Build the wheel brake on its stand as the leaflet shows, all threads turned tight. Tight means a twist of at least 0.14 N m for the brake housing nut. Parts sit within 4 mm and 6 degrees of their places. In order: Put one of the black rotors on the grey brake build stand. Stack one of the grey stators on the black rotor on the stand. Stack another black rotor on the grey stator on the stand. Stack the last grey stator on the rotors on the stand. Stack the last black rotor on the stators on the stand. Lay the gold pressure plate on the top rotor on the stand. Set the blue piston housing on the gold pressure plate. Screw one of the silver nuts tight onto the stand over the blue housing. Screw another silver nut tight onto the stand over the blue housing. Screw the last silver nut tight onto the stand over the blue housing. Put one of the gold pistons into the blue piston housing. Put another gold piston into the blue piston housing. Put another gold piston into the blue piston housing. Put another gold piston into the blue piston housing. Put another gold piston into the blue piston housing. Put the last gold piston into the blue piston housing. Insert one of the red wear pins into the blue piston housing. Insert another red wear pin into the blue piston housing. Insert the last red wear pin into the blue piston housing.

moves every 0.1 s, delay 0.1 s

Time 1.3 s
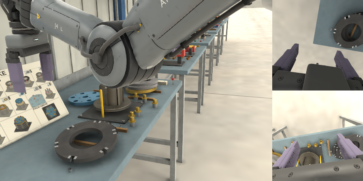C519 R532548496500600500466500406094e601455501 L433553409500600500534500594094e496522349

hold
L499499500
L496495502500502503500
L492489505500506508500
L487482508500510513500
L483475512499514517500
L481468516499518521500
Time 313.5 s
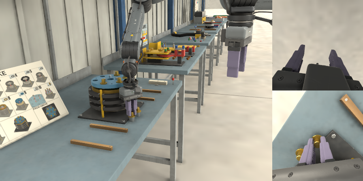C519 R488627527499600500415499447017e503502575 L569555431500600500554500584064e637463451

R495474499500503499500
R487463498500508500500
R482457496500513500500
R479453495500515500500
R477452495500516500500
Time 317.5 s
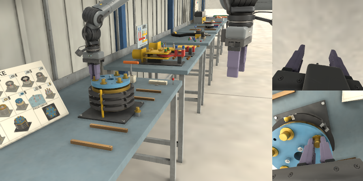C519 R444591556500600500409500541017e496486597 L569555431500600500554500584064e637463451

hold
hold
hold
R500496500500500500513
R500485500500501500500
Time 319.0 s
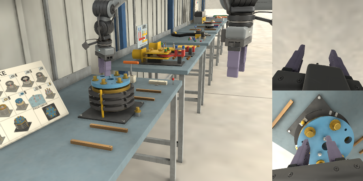C519 R459583546492599510447488584042e495484598 L569555431500600500554500584064e637463451

R520500488503518503500
R520500487502518503500
R520500488502518504500e502494483
R520500488503518504500e503490478
R520499487503519503500e504491475
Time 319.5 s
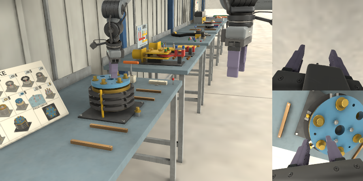C519 R470583539491598518480480596042e496482588 L569555431500600500554500584064e637463451

R520500488502519503500e504491476
R519500489502518504500e505491477
R518501490502518504500e505493477
R518503491502518504500e506495478
R517505493502518504500e506499480
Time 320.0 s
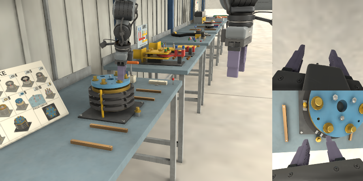C519 R480583533491596526517476596042e499478575 L569555431500600500554500584064e637463451

R515507495502518505500
R513509498502518505500e505506485
R512512500502518506500e506504483
R510513501502518507500
R509514502502517506500
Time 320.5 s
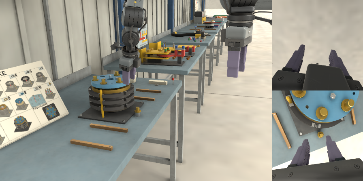C519 R487588531491594532548476585042e501480568 L569555431500600500554500584064e637463451

R507516505502517507500
R506519507502517508500
R505520508501517508500
R505521509501517508500
R504521510502517508500
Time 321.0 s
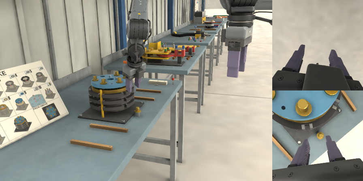C519 R491598534490592539576482563042e504488564 L569555431500600500554500584064e637463451

R504521509502516508500
R504521509501516508500
R504521510501517508500
R504521510502517508500
R504520508502515507500
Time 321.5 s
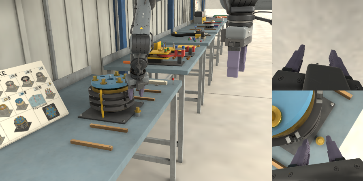C519 R493611540490588547595495531042e509501560 L569555431500600500554500584064e637463451

R503516507501512506500
R502510505501508504500
hold
hold
R500500500500500500500
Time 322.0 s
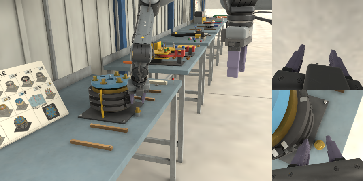C519 R495616542491586549598500518042e511506559 L569555431500600500554500584064e637463451

hold
R500503500500500500487
R500510499
R501515499
R501514499
R500512499
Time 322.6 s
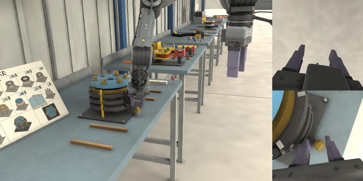C519 R495620542491586550598500518032e513509557 L569555431500600500554500584064e637463451

R499511500
R500509500
R500505500499500500500
R500501500
hold
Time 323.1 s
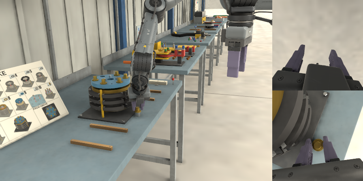C519 R495625542491587549598500518029e516513556 L569555431500600500554500584064e637463451

R500500500500500500484
hold
R500500500
hold
hold
hold
